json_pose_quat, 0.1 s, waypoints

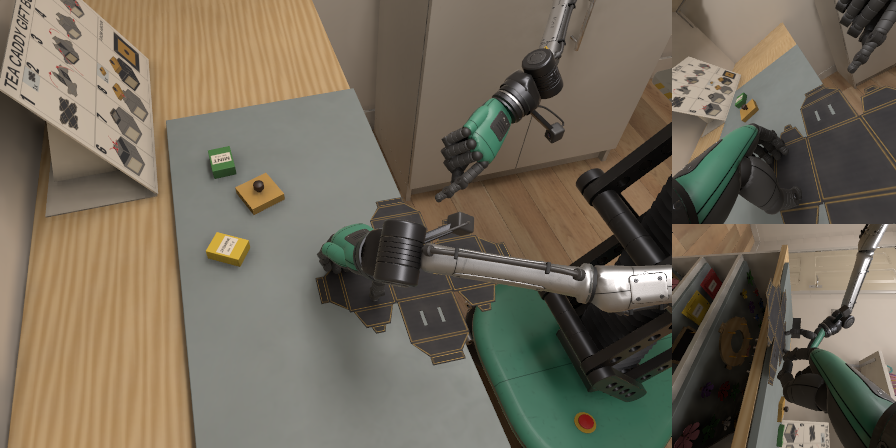R 391 -161 62, 74 -26 -62, 43 89 14, 0, tips 32 78 95, 29 110 122, 5 40 64, -10 38 59, -22 38 54. L 570 0 36, 0 0 -100, -22 97 0, 49, tips 16 -14 124, 21 -77 125, 4 -77 125, -12 -79 122, -27 -81 109. Base. Camera 715 456 742, -14 -62 -77, -97 25 -2
{"right": {"position": [0.391, -0.161, 0.062], "rotation": [0.436, 0.229, 0.870, -0.034], "gripper": 0.000, "thumb": [0.032, 0.078, 0.095], "index": [0.029, 0.110, 0.122], "middle": [0.005, 0.040, 0.064], "ring": [-0.010, 0.038, 0.059], "little": [-0.022, 0.038, 0.054]}, "left": {"position": [0.570, 0.000, 0.036], "rotation": [0.000, -0.113, 0.994, -0.002], "gripper": 0.049, "thumb": [0.016, -0.014, 0.124], "index": [0.021, -0.077, 0.125], "middle": [0.004, -0.077, 0.125], "ring": [-0.012, -0.079, 0.122], "little": [-0.027, -0.081, 0.109]}, "base": [0.000, 0.000, 0.000]}

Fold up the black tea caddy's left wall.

{"right": {"position": [0.407, -0.165, 0.019], "rotation": [0.430, 0.231, 0.872, -0.034], "thumb": [0.033, 0.079, 0.094], "middle": [0.005, 0.041, 0.063], "ring": [-0.010, 0.038, 0.058]}, "left": {"position": [0.568, 0.001, 0.024], "rotation": [-0.002, -0.113, 0.994, 0.001], "gripper": 0.048, "thumb": [0.015, -0.016, 0.125], "index": [0.021, -0.078, 0.125], "middle": [0.003, -0.079, 0.126]}}
